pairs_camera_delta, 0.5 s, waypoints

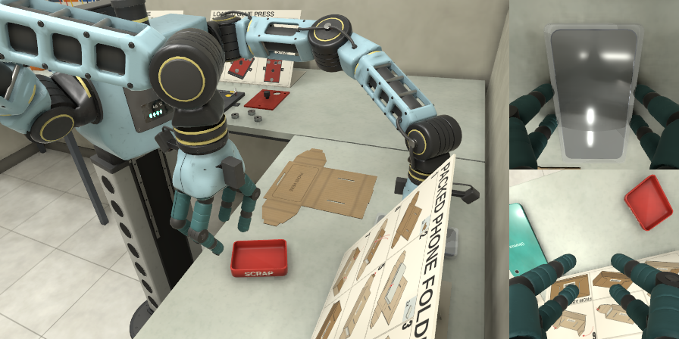R -46 79 503, 9 83 55, 65 -47 60, 34, tips 19 -25 131, 19 25 130, -19 25 130, -19 -25 130. L 327 127 765, 10 83 55, -43 54 -73, 77, tips 19 46 131, 19 -47 131, -19 -47 131, -19 46 131. Base. Camera 572, -10 -83 -55

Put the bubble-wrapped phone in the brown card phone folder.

R: position x=+0 y=+0 z=+0 rotation rx=+0.0 ry=+0.0 rz=+0.0 grip=-3 thumb thumb_x=+0 thumb_y=+2 thumb_z=+0 index index_x=+0 index_y=-1 index_z=+0 middle middle_x=+0 middle_y=-1 middle_z=+0 ring ring_x=+0 ring_y=+1 ring_z=+0 | L: position x=+0 y=+0 z=+0 rotation rx=+0.0 ry=+0.2 rz=+0.6 grip=-19 thumb thumb_x=+0 thumb_y=-38 thumb_z=-8 index index_x=+0 index_y=+54 index_z=-15 middle middle_x=+0 middle_y=+54 middle_z=-15 ring ring_x=+0 ring_y=-53 ring_z=-15 | base forward=+0 left=+0 turn_left=+0.0
